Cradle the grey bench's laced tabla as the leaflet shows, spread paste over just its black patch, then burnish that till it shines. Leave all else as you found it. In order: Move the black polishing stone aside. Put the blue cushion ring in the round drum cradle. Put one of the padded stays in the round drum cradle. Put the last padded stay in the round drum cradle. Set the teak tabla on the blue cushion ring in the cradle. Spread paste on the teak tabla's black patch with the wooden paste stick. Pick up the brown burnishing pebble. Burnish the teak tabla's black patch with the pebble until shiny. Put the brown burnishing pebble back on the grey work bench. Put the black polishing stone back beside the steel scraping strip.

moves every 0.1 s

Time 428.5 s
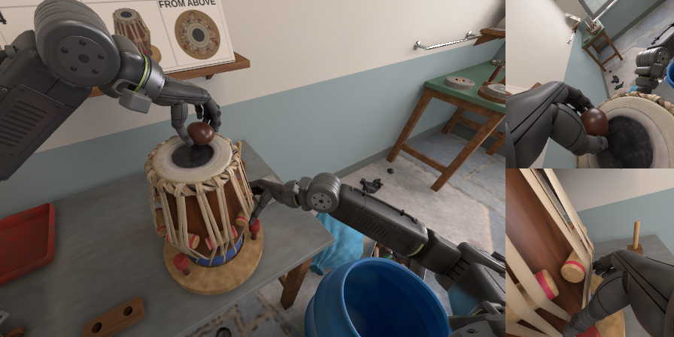C542 R493610336424557469462500593081t513490603i518590604m503590605r490590602l476588586e598598287 L475554335509599508430512430042t512488604i518434605m503433605r490438602l477438592e400554283 E486543

L468502468
L452502453
L462502463
L488502488
L517502516
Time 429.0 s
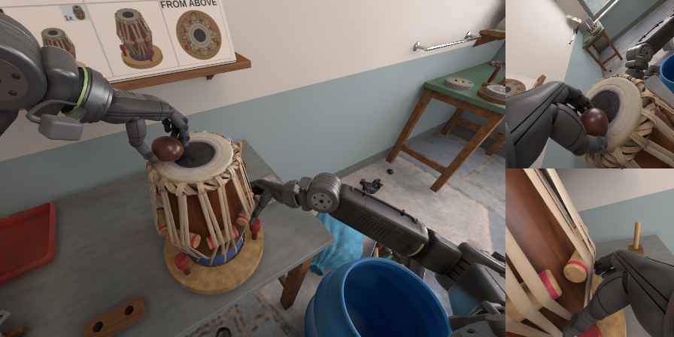C542 R494610336424557469462500593081t513490603i518590604m503590605r490590602l476588586e599598288 L464554324510599510430514430042t512488604i518434605m503433605r490438602l477438592e390556273 E486543

L537502535
L539502537
L527503525
L504503502
L478502478
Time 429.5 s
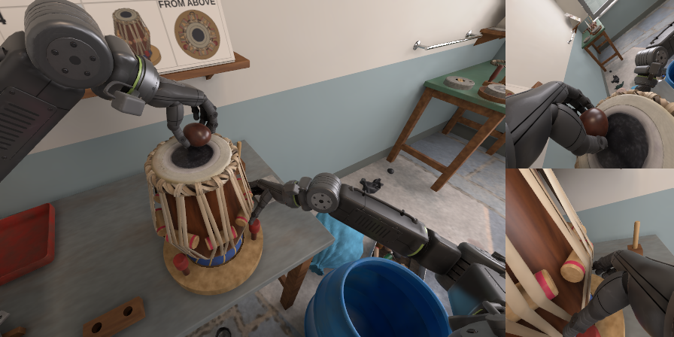C542 R493610336424557469462500593081t513490603i518590604m503590605r490590602l476588586e598598287 L473554333509599509430513430042t512488604i518434605m503432605r490438602l477438592e399554282 E486543

L463502464
L458502459
L476502476
L506502506
L532502532
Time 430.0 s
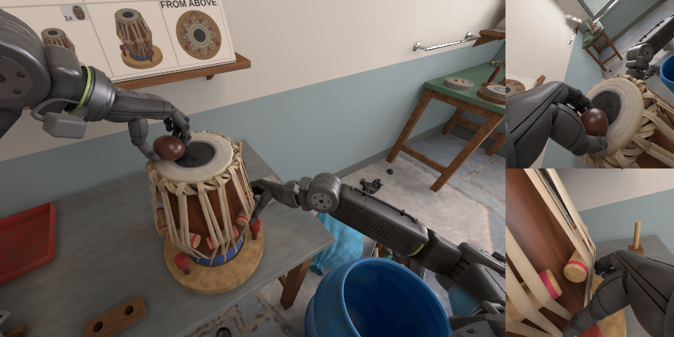C542 R494610336424557469462500593081t513490603i518590604m503590605r490590602l476588586e599598288 L465554325510599510430514430042t512488604i518434605m503433605r490438602l477438592e390556273 E486543

L547503546
L537503534
L510503507
L481502479t503467490i498519496m502512497
L461502461
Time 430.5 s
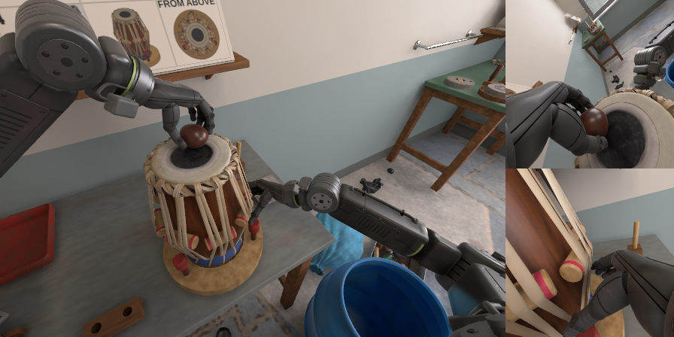C542 R493610336424557469462500593081t513490603i518590604m503590605r490590602l476588586e598597287 L471554331509599509430513430042t513488604i517434605m504432605r490438602l477438592e398554281 E486543

L461502461
L475502476
L500502500
L525502524
L537502535
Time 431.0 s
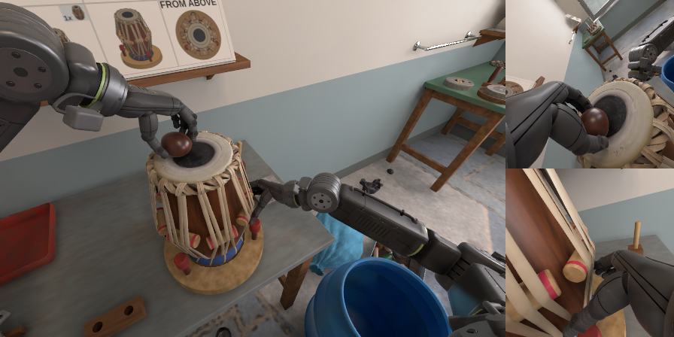C542 R494610336424557469462500593081t513490603i518590604m503590605r490590602l476588586e598598288 L468554328510599509430513430042t514488604i517434605m504433605r490439602l477438592e393556276 E486543

L537503535
L518502517
L490502489
L475502474t500466490
L477502477
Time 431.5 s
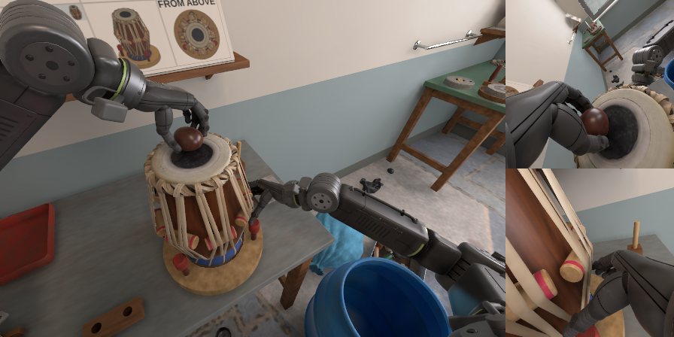C542 R493610336424557469462500593081t513490603i518590604m503590605r490590602l476588586e598597287 L471554330509599509430513430042t514488604i517434605m504433605r490439602l477438592e396555279 E486543

hold
hold
hold
hold
L507502507
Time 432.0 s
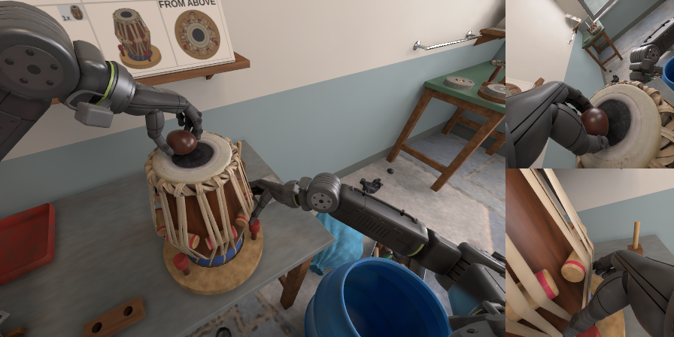C542 R494610336424557469462500593081t513490603i518590604m503590605r490590602l476588586e598598287 L468554328510599509430513430042t514488604i517434605m504433605r490439602l477438592e394556277 E486543

L524502524
L526502526500500500500
L512502511
L487502486
L466502466t499466490i500518496m500511498
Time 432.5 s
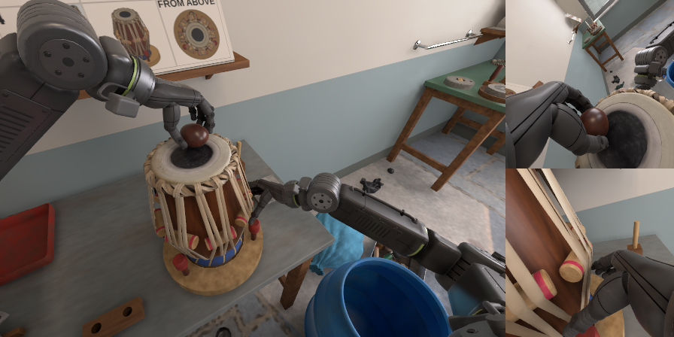C542 R493610336424557469462500593081t513490603i518590604m503590605r490590602l476588586e598598287 L471554332510599510430513430042t513488604i517434605m504433605r490438602l477438592e398555281 E486543

L462502462
L472502472
L495502495
L520502520
L535502535
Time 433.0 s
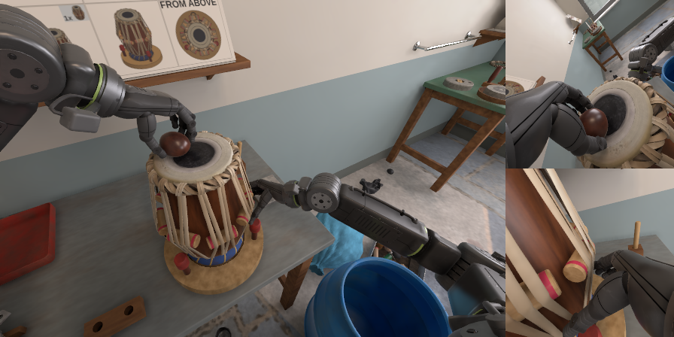C542 R494610336424557469462500593081t513490603i518590604m503590605r490590602l476588586e598598288 L468554328510599510430514430042t511488604i518434605m503432605r490438602l477438592e392556276 E486543

L540502538
L523503520t503467490
L493503492
L467502467
L452502453
